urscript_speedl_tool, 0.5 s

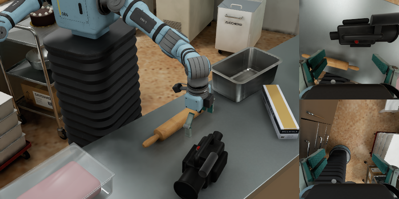R -751 710 1064, 0 100 0, -87 0 50, 120. L 128 745 882, 5 99 11, -55 12 -83, 120. Camera 936, -3 59 81, 100 4 0

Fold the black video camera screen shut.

speedl(in_tool([0.000, 0.000, 0.000, 0.00, 0.00, 0.00]), a=5) # right
rq_move(0) # right
speedl(in_tool([0.001, 0.002, -0.003, 0.00, 0.00, 0.00]), a=5) # left
rq_move(0) # left
